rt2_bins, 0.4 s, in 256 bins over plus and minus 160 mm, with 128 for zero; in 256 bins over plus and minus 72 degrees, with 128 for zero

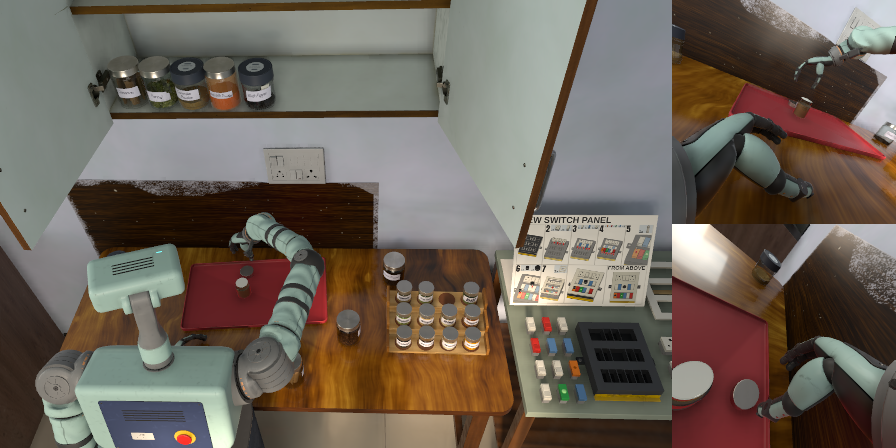R 658 -53 826, 0 0 -100, 50 86 0, 58, tips 13 4 105, 18 75 106, 4 75 106. L 347 33 748, 24 -91 -34, -97 -26 0, 66, tips 13 0 104, 18 -78 105, 4 -79 105. Base. Camera -562 -459 2267, 68 5 -73, 3 -100 -4

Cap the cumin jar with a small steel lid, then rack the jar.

0 127 129 89 128 127 129 77 128 129 128 128 128 128 128 125 128 128 128 128 128 128 128 45 128 128 128 128 128 128 128 128 128 128 128 128
